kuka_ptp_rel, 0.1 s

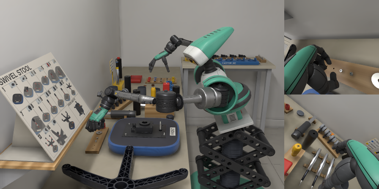R joints 41 105 19 134 102 -82 47, 426 -265 283, 0 0 -100, 100 0 0, 96, tips 15 -12 123, 21 106 124, 4 106 125, -13 107 122, -28 104 102. L joints 114 33 -97 67 59 -80 82, 740 257 77, -1 -1 -100, -72 -70 2, 11, tips 17 -28 107, 18 -65 107, 6 -43 74, -10 -40 66, -21 -39 59. Torso joints 93. Base. Camera 339 1682 777, 10 -94 -32, -99 -10 -2

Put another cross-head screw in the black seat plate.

R: PTP_REL {A1 -0.10, A2 0.10, A3 0.05, A4 -0.09, A5 0.04, A6 0.08, A7 -0.05}
L: PTP_REL {A1 -1.08, A2 -0.34, A3 -0.54, A4 -0.70, A5 -0.44, A6 1.27, A7 0.54}
